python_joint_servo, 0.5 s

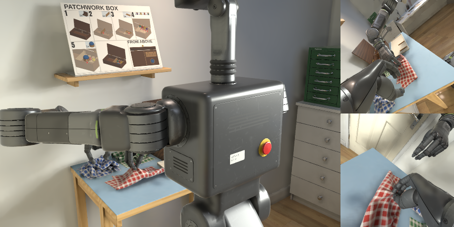R joints 75 23 -89 69 109 -53 -56, 514 -16 58, 0 3 -100, 0 100 3, 0, tips 17 44 121, 24 57 124, 5 54 123, -10 43 56, -22 42 51. L joints 88 44 -100 80 133 -56 -71, 503 146 140, -1 -14 -99, 0 99 -14, 34, tips 15 -22 124, 23 -71 126, 6 -71 125, -10 -40 66, -22 -39 60. Torso joints 320. Base. Camera -540 554 604, 79 -56 -26, -59 -81 -2
right.servo_j([1.302, 0.401, -1.556, 1.213, 1.905, -0.932, -0.973])
right.gripper.move(0.000)
right.move_thumb(0.017, 0.044, 0.121)
right.move_index(0.024, 0.057, 0.124)
right.move_middle(0.005, 0.054, 0.123)
right.move_ring(-0.010, 0.043, 0.056)
right.move_little(-0.022, 0.042, 0.051)
left.servo_j([1.541, 0.760, -1.742, 1.393, 2.322, -0.985, -1.247])
left.gripper.move(0.034)
left.move_thumb(0.015, -0.022, 0.124)
left.move_index(0.023, -0.071, 0.126)
left.move_middle(0.006, -0.071, 0.125)
left.move_ring(-0.010, -0.040, 0.066)
left.move_little(-0.022, -0.039, 0.060)
torso.move(0.320)
base.move(0.000, 0.000, 0.000)

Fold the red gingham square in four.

right.servo_j([1.308, 0.407, -1.555, 1.230, 1.900, -0.934, -0.958])
right.move_thumb(0.017, 0.052, 0.118)
right.move_index(0.023, 0.051, 0.122)
right.move_middle(0.005, 0.051, 0.122)
right.move_little(-0.021, 0.041, 0.051)
left.move_thumb(0.015, -0.023, 0.124)
left.move_index(0.023, -0.072, 0.126)
left.move_middle(0.006, -0.071, 0.126)
left.move_ring(-0.010, -0.039, 0.066)
left.move_little(-0.021, -0.039, 0.059)
